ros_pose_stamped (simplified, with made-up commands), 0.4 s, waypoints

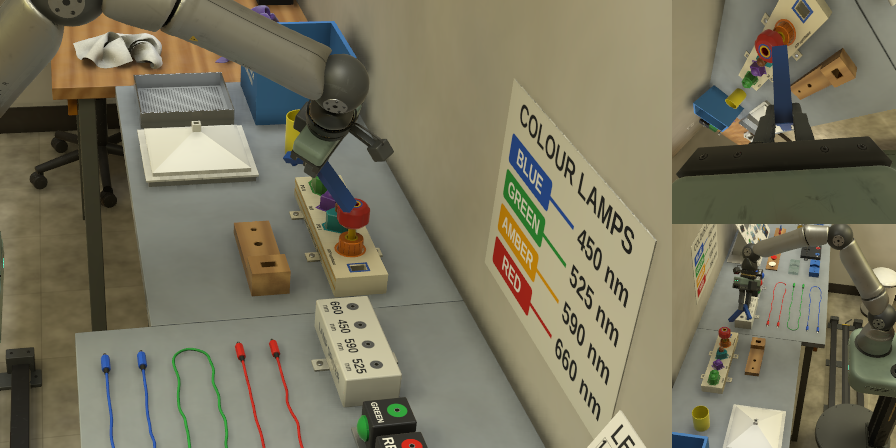R 609 38 221, 3 57 -82, -65 -61 -45, 21. Base. Camera 257 -1393 1002, 22 83 -52, 97 -22 6
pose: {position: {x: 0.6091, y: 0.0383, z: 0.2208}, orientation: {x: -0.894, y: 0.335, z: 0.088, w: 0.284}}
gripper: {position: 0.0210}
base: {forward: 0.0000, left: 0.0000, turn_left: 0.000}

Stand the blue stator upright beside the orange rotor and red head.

pose: {position: {x: 0.6595, y: 0.0285, z: 0.2043}, orientation: {x: -0.813, y: 0.479, z: 0.159, w: 0.290}}
gripper: {position: 0.0111}
base: {forward: 0.0000, left: -0.0001, turn_left: 0.000}
